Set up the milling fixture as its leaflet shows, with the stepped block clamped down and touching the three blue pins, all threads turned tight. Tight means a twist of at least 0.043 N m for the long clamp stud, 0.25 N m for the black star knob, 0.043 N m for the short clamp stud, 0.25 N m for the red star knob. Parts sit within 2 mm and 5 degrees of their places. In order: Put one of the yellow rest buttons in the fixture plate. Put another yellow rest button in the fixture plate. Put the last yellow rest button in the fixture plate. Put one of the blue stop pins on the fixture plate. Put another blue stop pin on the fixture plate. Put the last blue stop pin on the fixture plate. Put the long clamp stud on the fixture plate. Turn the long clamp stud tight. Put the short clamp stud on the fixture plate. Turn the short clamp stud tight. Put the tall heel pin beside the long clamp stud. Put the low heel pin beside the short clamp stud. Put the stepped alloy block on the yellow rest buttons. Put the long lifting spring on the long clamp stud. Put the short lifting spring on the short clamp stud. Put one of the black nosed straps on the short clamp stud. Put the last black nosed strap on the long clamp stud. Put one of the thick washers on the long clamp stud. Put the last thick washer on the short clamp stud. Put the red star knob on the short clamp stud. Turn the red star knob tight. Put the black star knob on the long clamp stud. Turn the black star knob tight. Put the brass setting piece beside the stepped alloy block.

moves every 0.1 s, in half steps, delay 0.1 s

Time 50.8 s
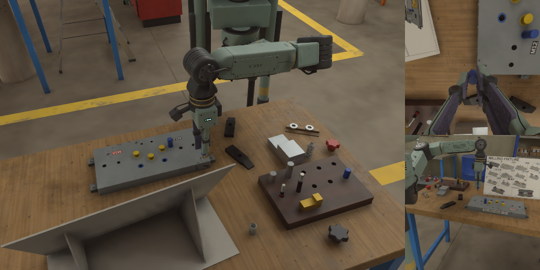C540 R493657422500600500469500595014e574609464

R390516523
R396514522
R420512518
R448510510
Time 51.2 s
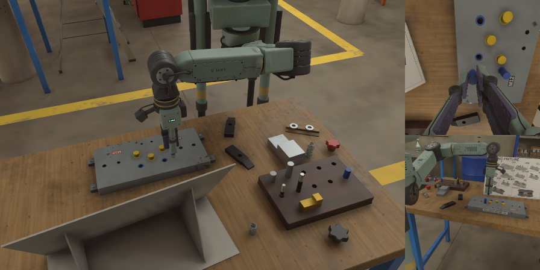C540 R471660427501600500469500595014e557609456

R476504504
hold
hold
hold
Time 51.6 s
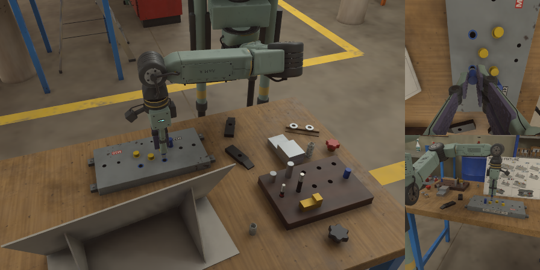C540 R466661428500600500469500595014e552609454

R500510500
R500518500
R500522500
R500520500
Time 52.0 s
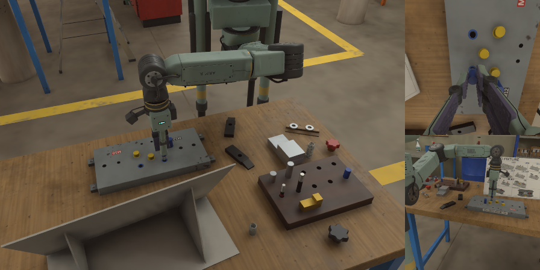C540 R466663428500600500469500595014e552610454

R500522500
R500522500
R500516500
hold
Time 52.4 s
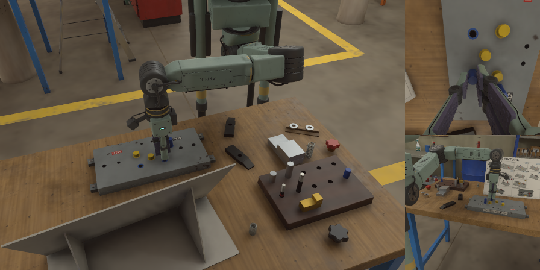C540 R466668428500600500469500595014e552612453

hold
R500502500500500500514
hold
hold
hold
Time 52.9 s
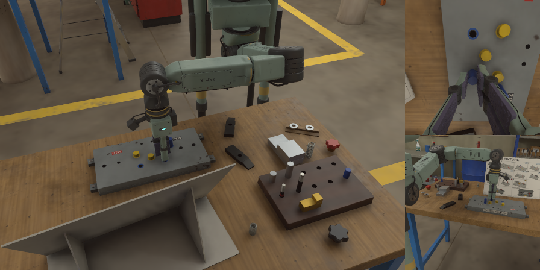C540 R466668428500600500469500595018e553612453

hold
hold
R502488499
R502468499
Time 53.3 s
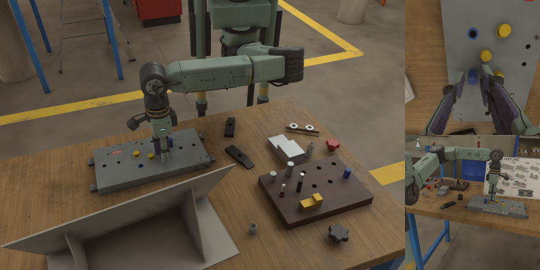C540 R466668428500600500469500595028e553612453

R521452497
R553452492
R588466485
R604482482
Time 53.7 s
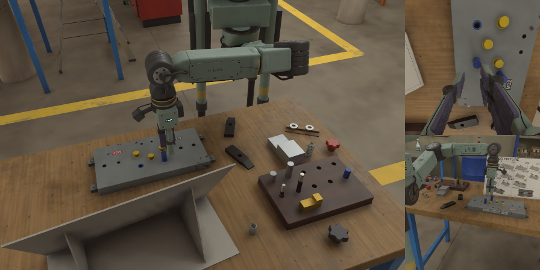C540 R473659427500600500469500595028e556609456

R608494482500500500504
R612496481
R612496481
R615496482
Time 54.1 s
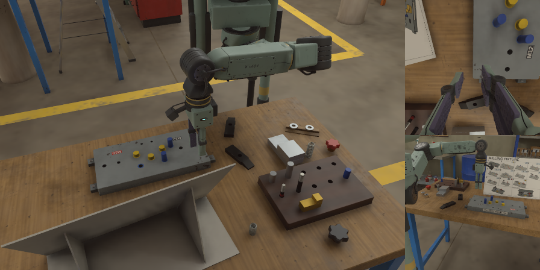C540 R496657423499600499469500595032e573610463

R611496483
R613496483
R612498481
R612496481
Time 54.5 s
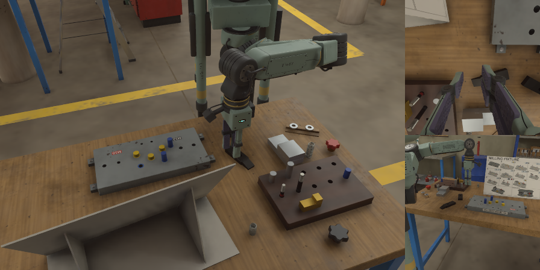C540 R519657420499600499469500595032e588612473

R615496482
R612496481
R614498480
R613498483
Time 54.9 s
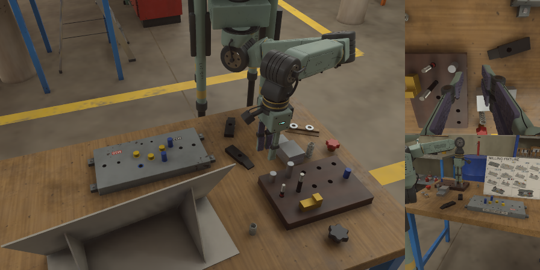C540 R542656416499600500469500595032e598615483

R615502482
R613506483
R610512482e519504529
R610514482e513490529
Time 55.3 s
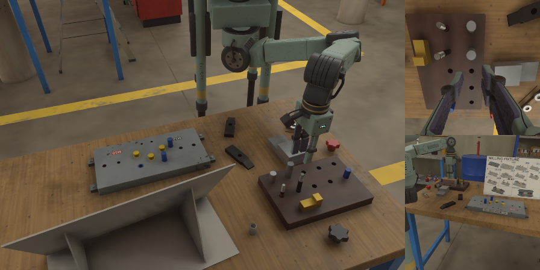C540 R566656412499600500469500595032e604618490

R608516482e510492522
R605516484
R589514484
R563510489
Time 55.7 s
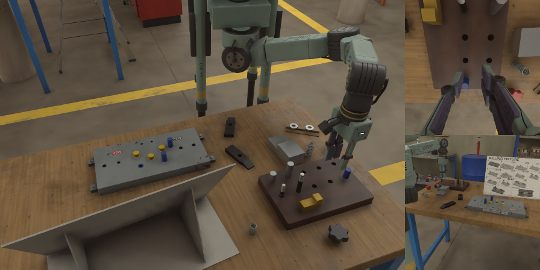C540 R588660409499600500469500595032e607618495

R534506493
hold
R504500498
hold
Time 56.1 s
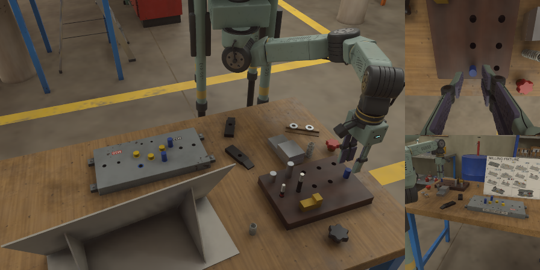C540 R594661408499600500469500595032e607620495

hold
R498516501
R498532501
R500540500
R500534500
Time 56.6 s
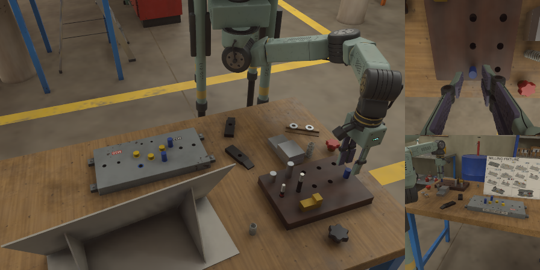C540 R594664408500600500469500595032e608621496

R500520500
hold
hold
R500498500500500500475
hold
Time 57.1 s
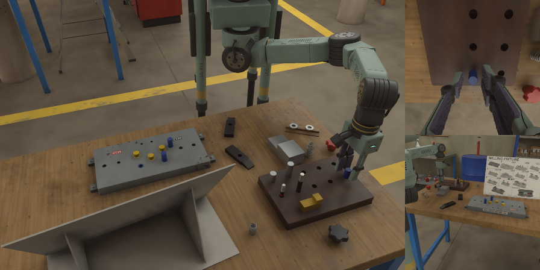C540 R594668408500600500469500595032e609623496

R500500500
hold
hold
R500500500
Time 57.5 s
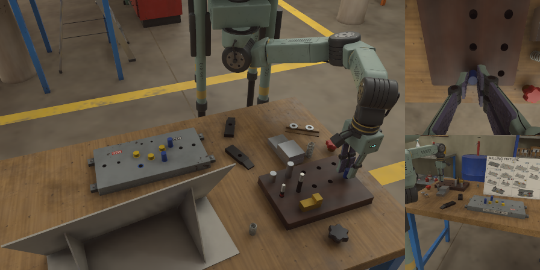C540 R594668408500600500469500595015e609623496

hold
hold
hold
hold
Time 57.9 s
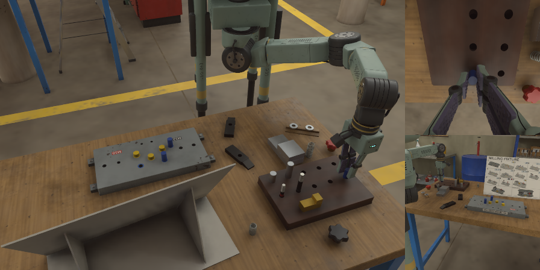C540 R594668408500600500469500595014e609623496

R500480500
R496456500
R473438503
R443436506
R416448509
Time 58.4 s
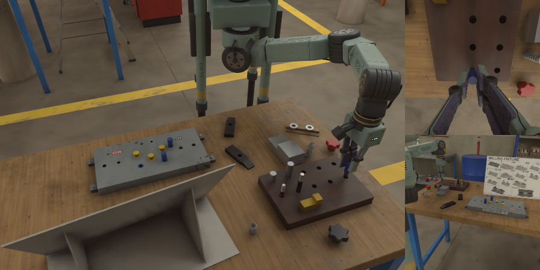C540 R593661408500600499469500595014e607619496

R399458510
R396468511
R393472510
R391478511
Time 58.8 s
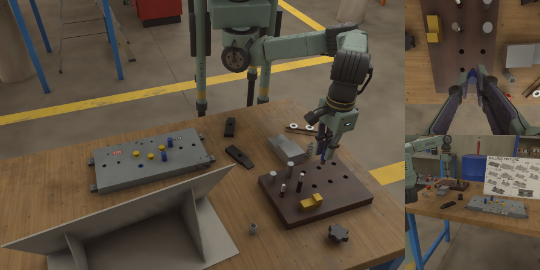C540 R573652410500600499469501595014e603613493

R389484512
R393496510
R391504511
R391510511
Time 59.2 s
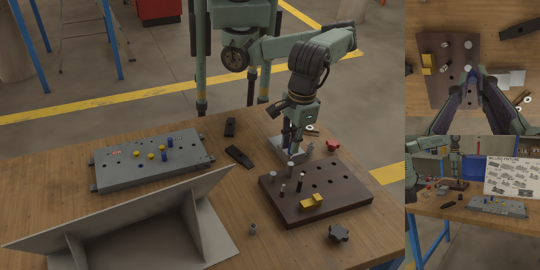C540 R551648412500600499469501595014e598609487

R389512512
R391514511
R391514511
R391512511
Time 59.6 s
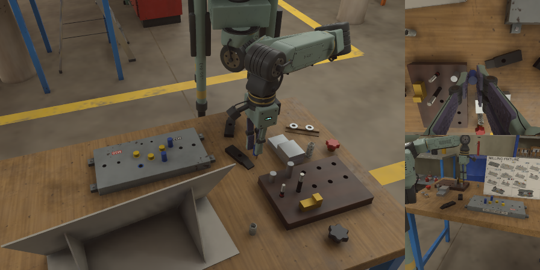C540 R528651414500600500469500595014e590607478

R389512512
R389514510
R389514512e435522442
R388512513e430528441
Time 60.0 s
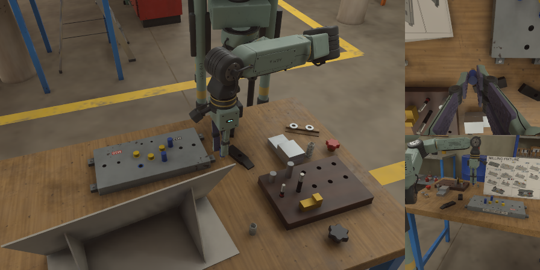C540 R506654417500600500469500595014e578606469

R391514511
R391512511
R391512511
R391514511500502500500
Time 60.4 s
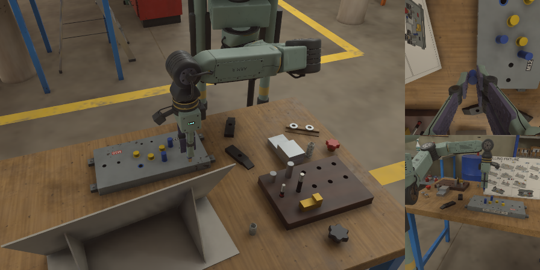C540 R483657419500600500469500595014e563609458

R389514512
R393512510
R402512511
R426510507
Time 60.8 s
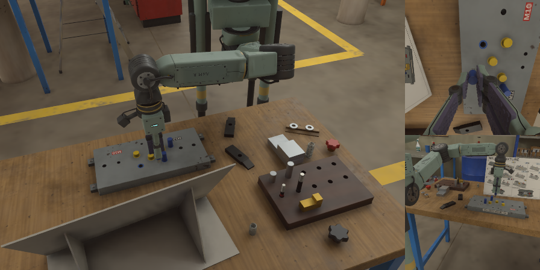C540 R460659421501600500469500595014e544610452

R451508504
R478504501
R494500501
hold
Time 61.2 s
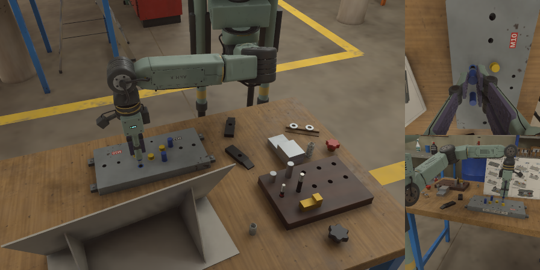C540 R449661422501600500469500595014e534611451

hold
R502510499
R500518500
R500522500
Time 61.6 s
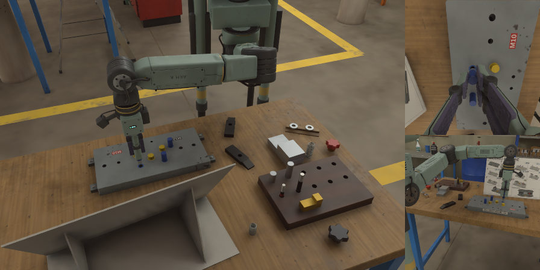C540 R449661422500600500469500595014e534611451

R500520500
R501522502
R500522500
R500516500
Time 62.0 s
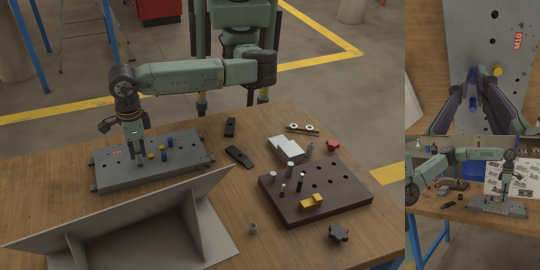C540 R449666422500600500469500595014e534613450

hold
hold
R500502500500500500514
hold
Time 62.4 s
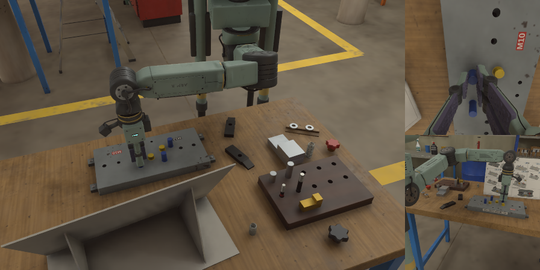C540 R449668422500600500469500595014e535614450

hold
hold
hold
hold
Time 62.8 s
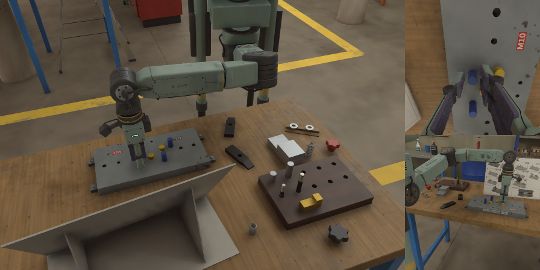C540 R449668422500600500469500595028e535614450

R500488500
R502466499
R522450495
R557450486
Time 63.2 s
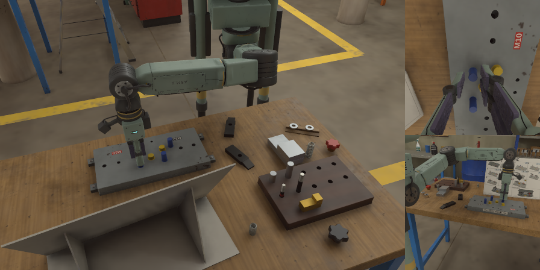C540 R449664422500600500469500595028e534613450

R591466477
R609482474
R612490472
R612492472
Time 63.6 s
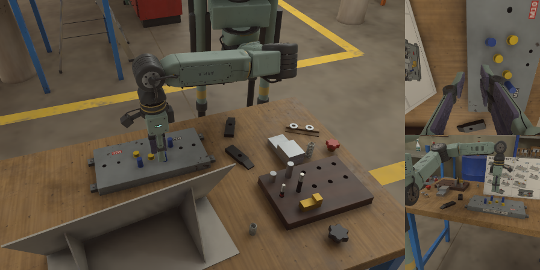C540 R468658417500600499469501595028e548609453

R614494471
R612494472
R616494470
R616494470
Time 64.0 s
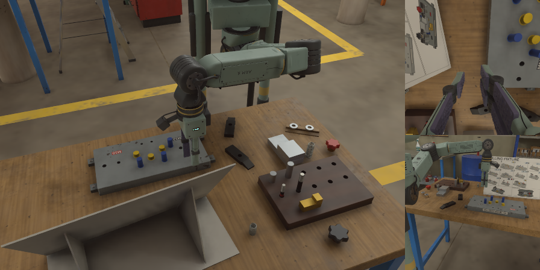C540 R491656412500600500469500595028e565610459

R616492470
R612492472
R614492471
R616494470
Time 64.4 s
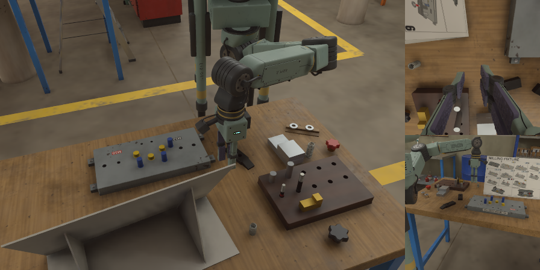C540 R515654406500600500470500595028e578611466

R616494470
R616494470
R610492473
R609494474500498500500
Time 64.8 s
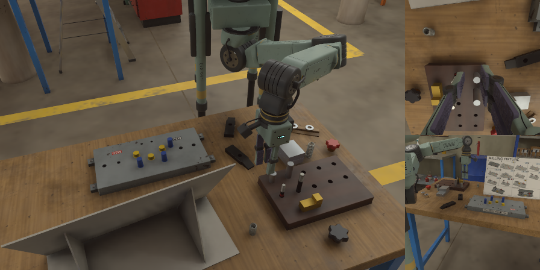C540 R539653400500600500469500595028e587613472

R593496478
R569498482
R537498490
R515498495
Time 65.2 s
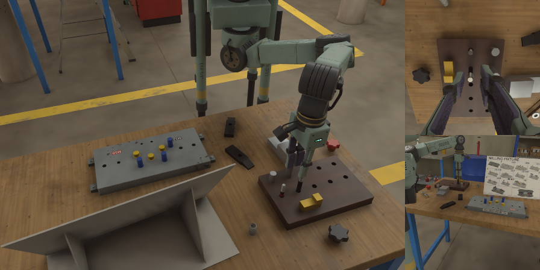C540 R556652396499600500469500595028e592614476

hold
hold
hold
hold
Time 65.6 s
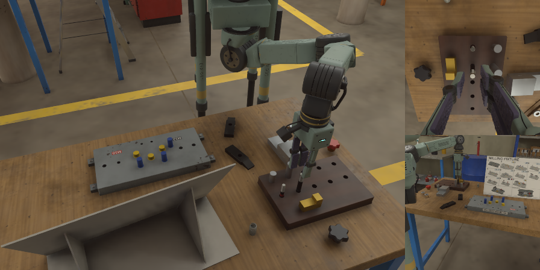C540 R557652396500600500469500595028e592614476

R500520500
R500538500
R500546500
R500538500
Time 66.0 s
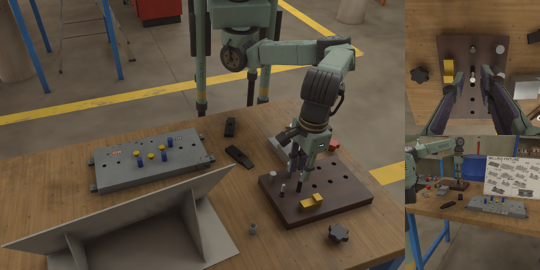C540 R557657396500600500469500595028e593616476

R498522501
hold
hold
R502500499500500500472
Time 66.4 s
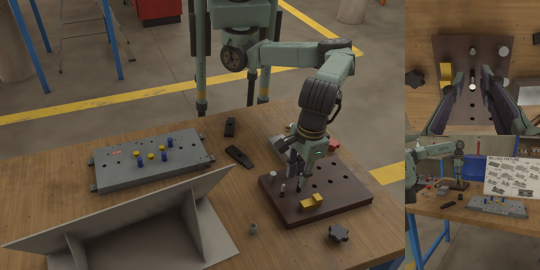C540 R557661396500600500469500595028e594619476

hold
R500500500
hold
hold
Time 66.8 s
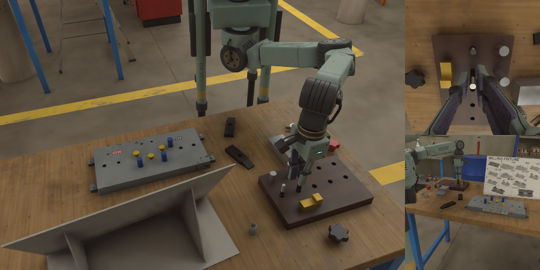C540 R557661396500600500469500595011e594619476

hold
hold
hold
hold
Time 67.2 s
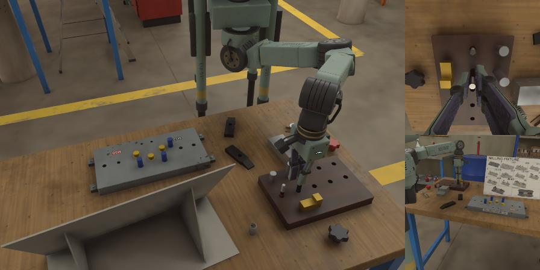C540 R557661396500600500469500595010e594619476

hold
R500478500
R496456502500498500500
R481432511500484500500
R461426522500464500500
